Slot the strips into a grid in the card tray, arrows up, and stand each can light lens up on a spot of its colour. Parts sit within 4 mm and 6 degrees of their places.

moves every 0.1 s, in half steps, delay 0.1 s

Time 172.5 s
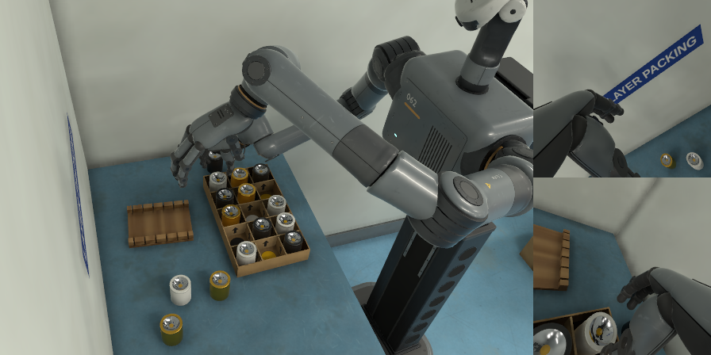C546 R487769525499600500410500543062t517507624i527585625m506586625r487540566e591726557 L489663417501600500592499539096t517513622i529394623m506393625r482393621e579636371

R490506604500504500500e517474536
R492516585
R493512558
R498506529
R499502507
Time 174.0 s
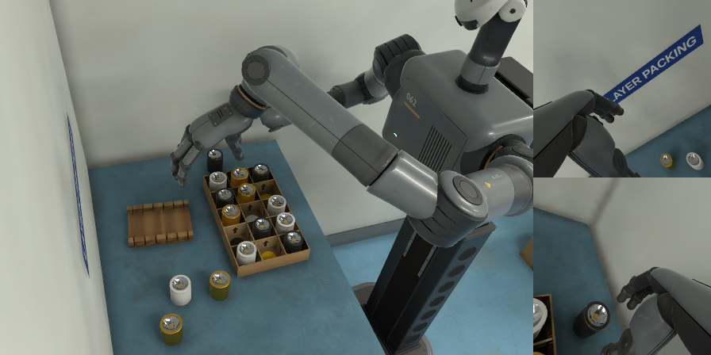C546 R496761547499600500411499546062t517507624i527585625m506586625r487540566e604718566 L489663417501600500592499539096t517513622i529394623m506393625r482393621e579636371

R551454512
R537466508
R522482504
R509494502
hold
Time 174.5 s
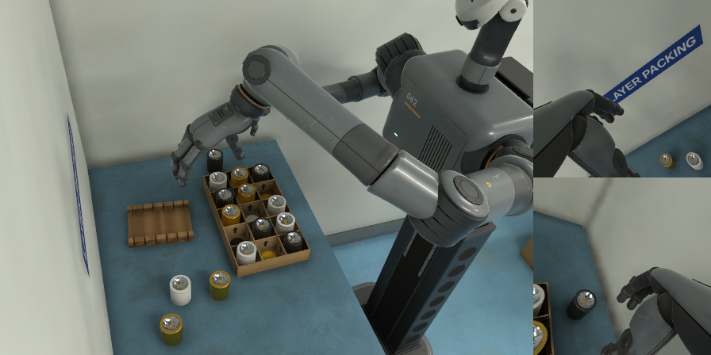C546 R505753549499600500411500546062t517507624i527585625m506586625r487540566e612714569 L489663417501600500592499539096t517513622i529394623m506393625r482393621e579636371

hold
hold
R484506495
R463516492
R444530487
R433542485
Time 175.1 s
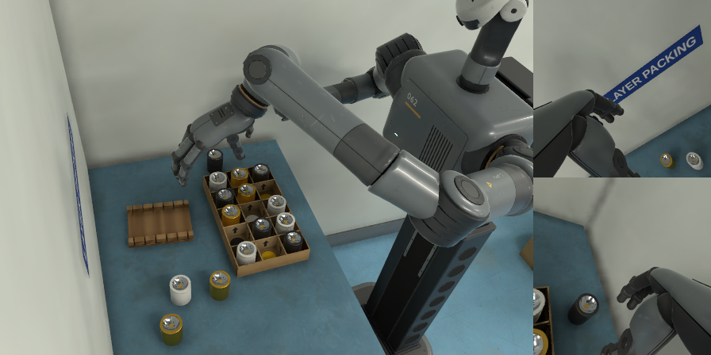C546 R499756548500600499411500546062t517507624i527585625m506586625r487540566e608715568 L489663417500600500592500539096t517513622i529394623m506393625r482393621e579636371

R434552484
R447554486e450516483
R466548491
R485536496
R497520498
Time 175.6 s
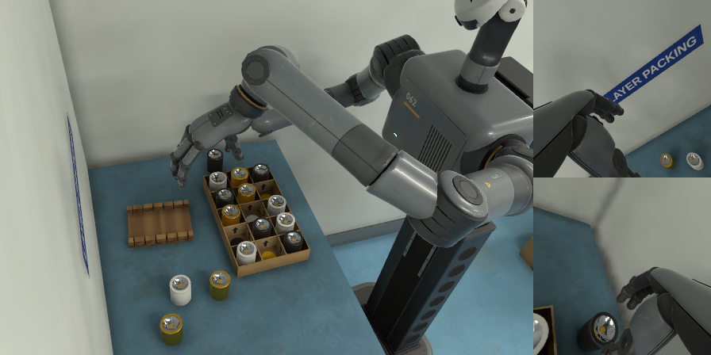C546 R485770544500600500411500546062t517507624i527585625m506586625r487540566e593721563 L489663417501600500592499539096t517513622i529394623m506393625r482393621e579636371

hold
hold
hold
R500520500
R500538500
R500542500
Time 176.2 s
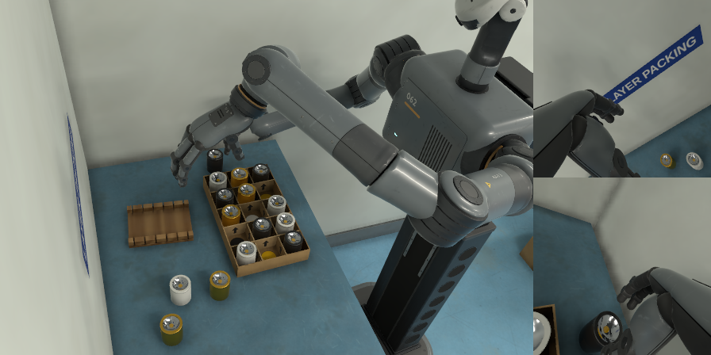C546 R485773544499600500411500546062t517507624i527585625m506586625r487540566e593722562 L489663417501600500592499539096t517513622i529394623m506393625r482393621e579636371

R500536500
R500520500
R501506498
hold
hold
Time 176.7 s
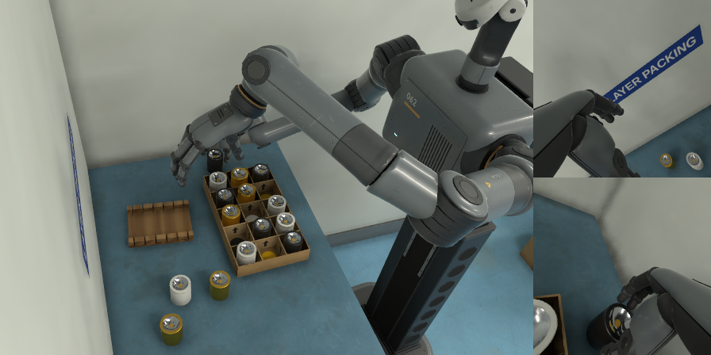C546 R485780544499600500411500546062t517507624i527585625m506586625r487540566e593723560 L489663417501600500592499539096t517513622i529394623m506393625r482393621e579636371

Rt500503500i500498500m500497500
Rt500505500i500496500m500495500
Rm500495500
Rt500505500i500496500m500495500
R500500500t500504500i500495500m500495500
Rt500504500i500495500m500498500
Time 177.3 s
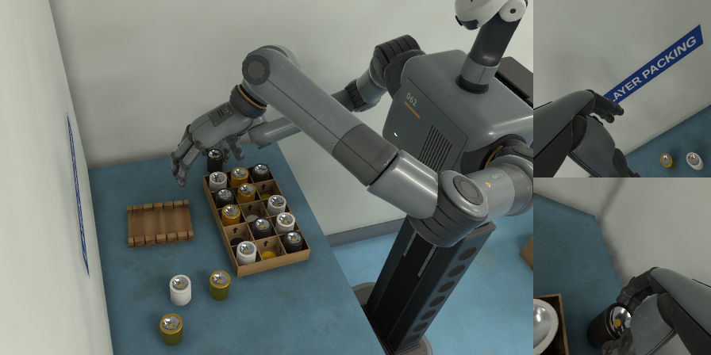C546 R485780544499600500411500546052t517513624i527581625m506581625r487540566e594723560 L489663417501600500592499539096t517513622i529394623m506393625r482393621e579636371

Rt500504500i500495500m500501500
Rt500502500i500498500m500498500
Rt500510499i500495499m500494498r500500498
Rt501517497i499491498m500490497r500500497
R500496500t501520496i499490498m500490497
R500478500t502521497i499490499m500490498r500500497
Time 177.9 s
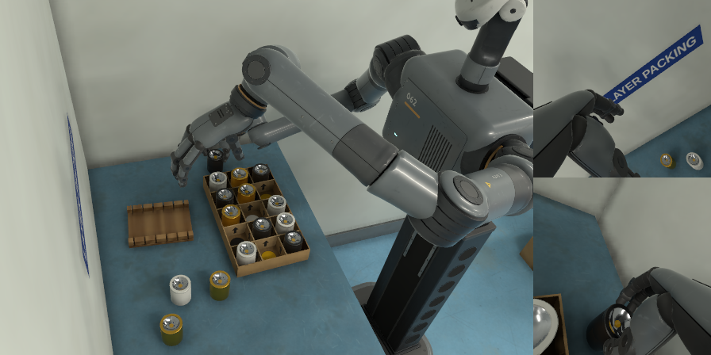C546 R485780544499600500411500546046t517515623i526577624m506577624r487540564e594723560 L489663417501600500592499539096t517513622i529394623m506393625r482393621e579636371

R502456501r500500497
R502430501i499489499e497484523
R501410496r500500497e493482525
R508410473e490488513
R515424448
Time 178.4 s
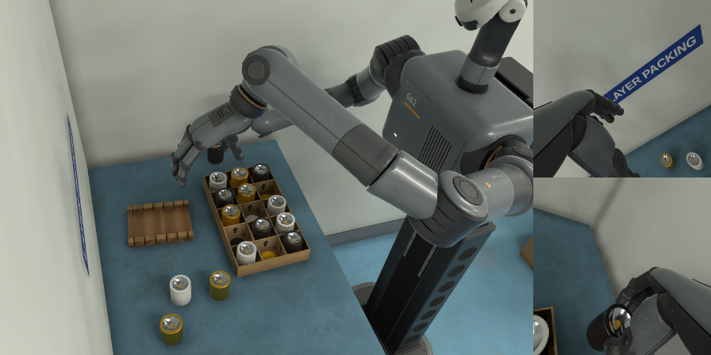C546 R486763543499600500411499546045t517516624i526577625m506578624r487540560e593720564 L489663417501600500592499539096t517513622i529394623m506393625r482393621e579636371

R522456423t502520496r500501498
R526482406500498500500
R526498399
R527506397500498500500r500501499e480522467
R529508395e477522464
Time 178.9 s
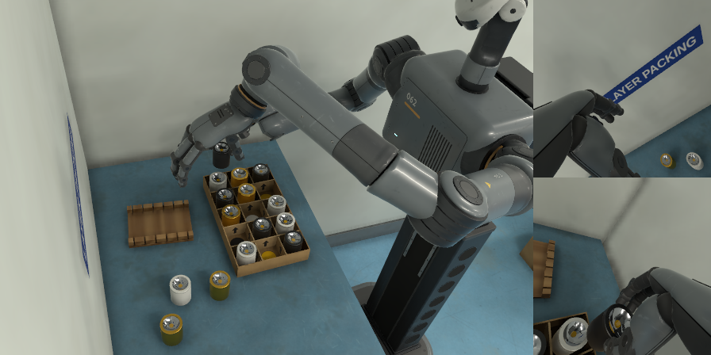C546 R491756523499600500411499545045t517516624i526577625m506577625r487541558e590724559 L489663417501600500592499539096t517513622i529394623m506393625r482393621e579636371

R529508398e477522459
R529508398498498499500
R529508398
R527506397500498500500
R528506400
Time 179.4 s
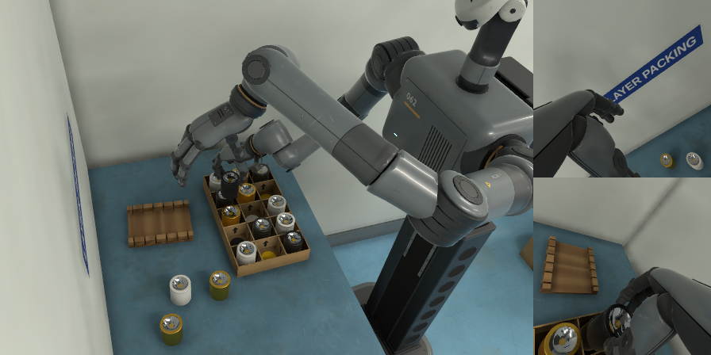C546 R500758493499600500410499544045t517516624i526577625m506577625r487542557e583731544 L489663417501600500592499539096t517513622i529394623m506393625r482393621e579636371

R527506401498498499500e476516443
R525506410e478512447
R520504432e485508455
R514504453
R507500478
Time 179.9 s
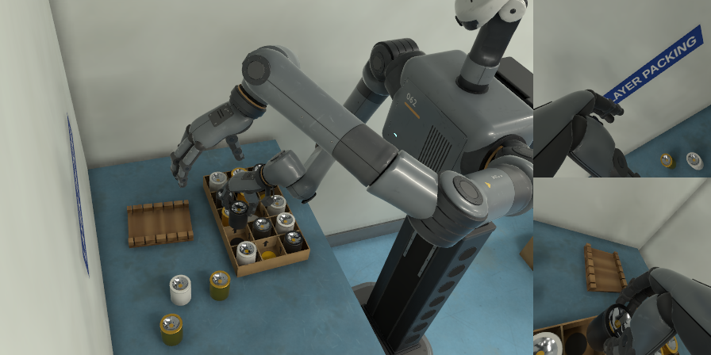C546 R506760470499600500410499543045t517516624i526577625m506577625r487542557e578734531 L489663417501600500592499539096t517513622i529394623m506393625r482393621e579636371

hold
hold
R500500500
R500504500
R499524502
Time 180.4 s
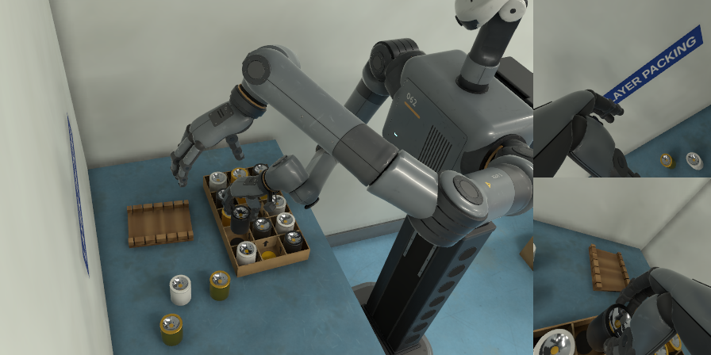C546 R507760468500600499410500543045t517516624i526577625m506577625r487542557e579734530 L489663417501600500592499539096t517513622i529394623m506393625r482393621e579636371

R498550506
R498570506
R499576504
R500560500
R501540498e499498504
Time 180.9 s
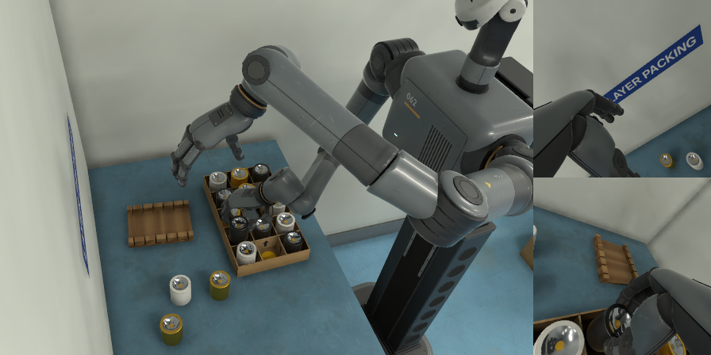C546 R506776469500600500410500543045t517516624i526577625m506577625r487542557e582735532 L489663417501600500592499539096t517513622i529394623m506393625r482393621e579636371

R500516500
hold
hold
R500500500t502515498i499492499m500492499r500501499
Rt501505500i500497500m500497500r500501500
Rt500499500i500501500m500501500r500499500
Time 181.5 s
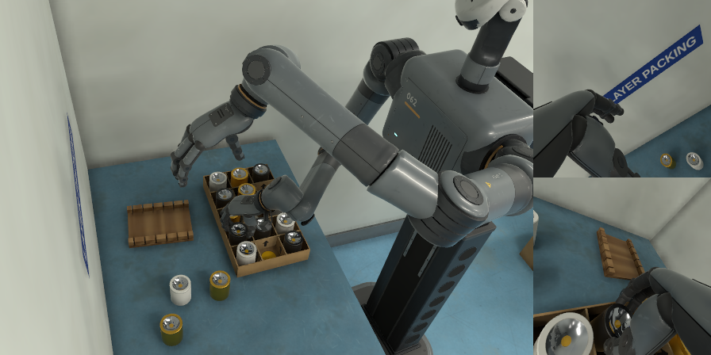C546 R506779469500600499410500543045t517515624i526577625m506578625r486543557e581734532 L489663417501600500592499539096t517513622i529394623m506393625r482393621e579636371

Rt500499500i500501500r500499501
Rt500499500i500502500m500502500
Rt500498500i500502500m500502500
Rt500495500i501506500m500506500r500500501
Rt500494500i501507500m500507500r500499505
Rm500505500r500499505
Rt500498500r500499506
R500496500r500499505
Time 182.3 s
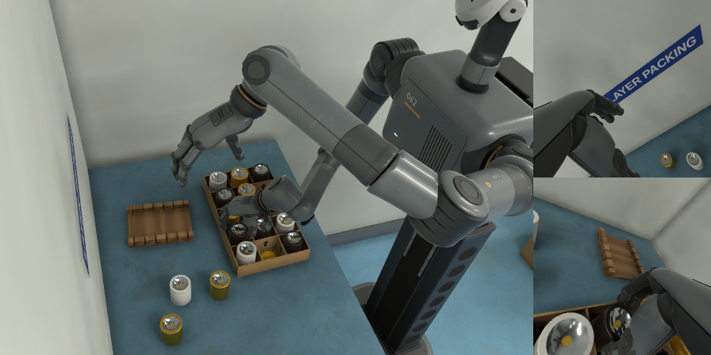C546 R506779469500600499410500543062t517508624i527586625m506586625r487541562e581734532 L489663417501600500592499539096t517513622i529394623m506393625r482393621e579636371

R500480500
R498460499502498501500
R487444487502494501500
R473436473500490500500
R453450453500480500500
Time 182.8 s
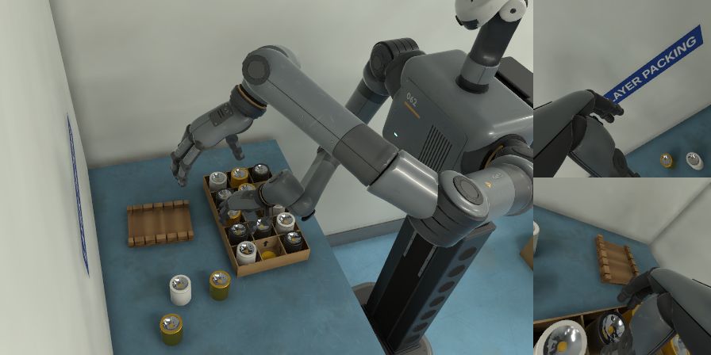C546 R504770467499600500409499540062t517507624i527586625m506586625r487540566e578734530 L489663417501600500592499539096t517513622i529394623m506393625r482393621e579636371

R435472437501472498500e432486467
R428488430501468498500
R426494429500466500500
R427496428499466502500
R429494429499468502500
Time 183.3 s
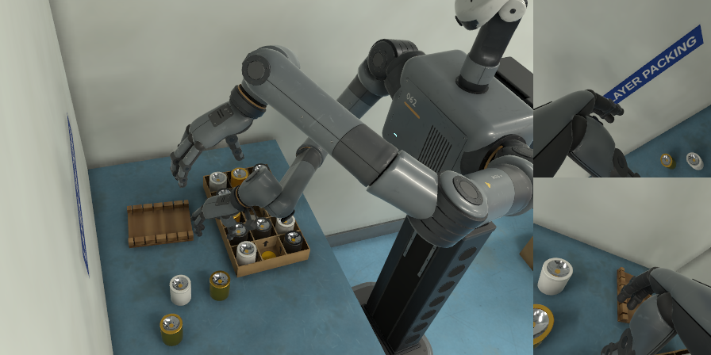C546 R486764450500600501401500514062t517507624i527586625m506586625r487540566e560729519 L489663417501600500592499539096t517513622i529394623m506393625r482393621e579636371

R429494432499468502500
R428496430499466502500
R431498433497470500500e445458454
R437498438497474500500
R453498453499482502500
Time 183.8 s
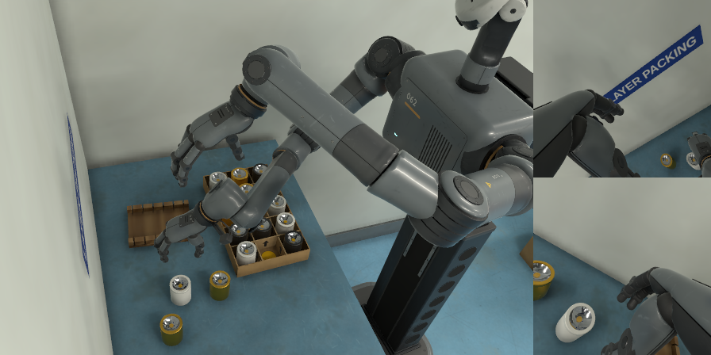C546 R469763433500600500401500487062t517507624i527586625m506586625r487540566e547721509 L489663417501600500592499539096t517513622i529394623m506393625r482393621e579636371

R469498468
R484498485499498502500i500499500
hold
hold
hold
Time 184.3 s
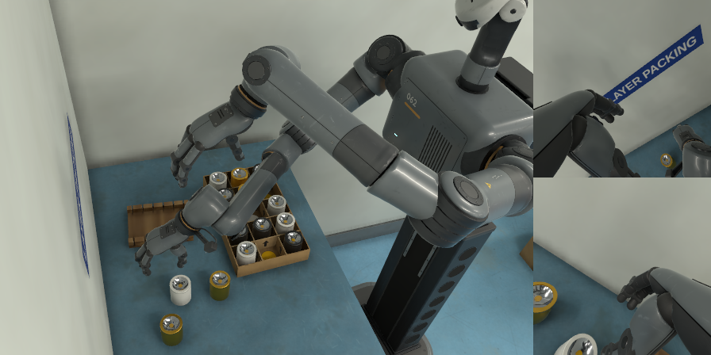C546 R461762425499600500402499479062t517507624i527586625m506586625r487540566e542715501 L489663417501600500592499539096t517513622i529394623m506393625r482393621e579636371

hold
hold
B500500505
B500500519
R501500498 L501500498 B500500538
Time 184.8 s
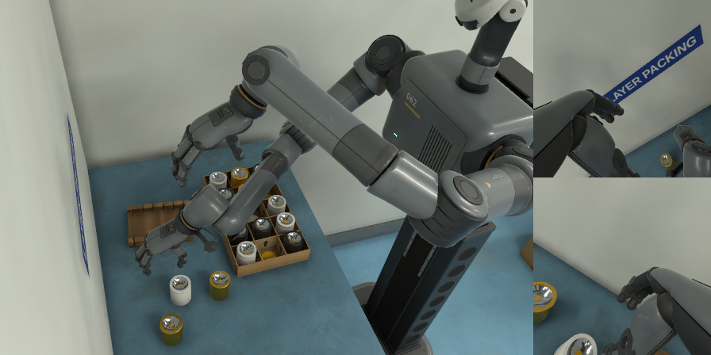C546 R462763424499600500402499479062t517507624i527586625m506586625r487540566e542715500 L489663416501600500592499539096t517513622i529394623m506393625r482393621e580636370

B500500550
R505498491 B500500549
L505498494 B500500536
R500500503 B500500517
R496500512 L496500512
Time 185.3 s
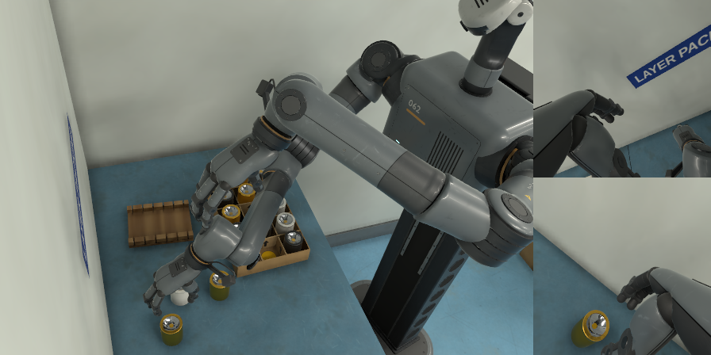C546 R472762397499600500407499464062t517507624i527586625m506586625r487540566e539715486 L501663392500600501585499553096t517513622i529394623m506393625r482393621e597636364

hold
hold
hold
hold
L504498495
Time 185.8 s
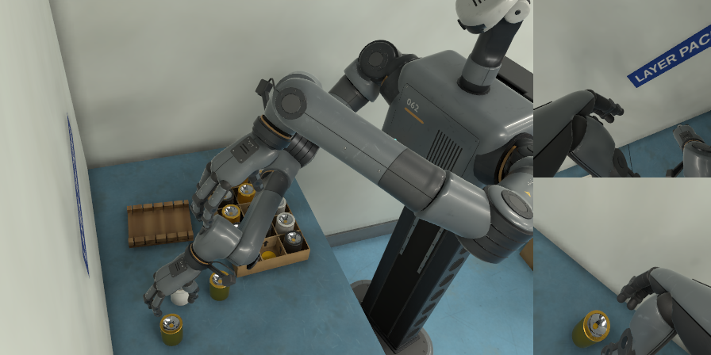C546 R471763400499600500407499464062t517507624i527586625m506586625r487540566e539715487 L499664395501600500585499553096t517513622i529394623m506393625r482393621e595636364

hold
hold
hold
R497518495500498500500
R493534489501496498500
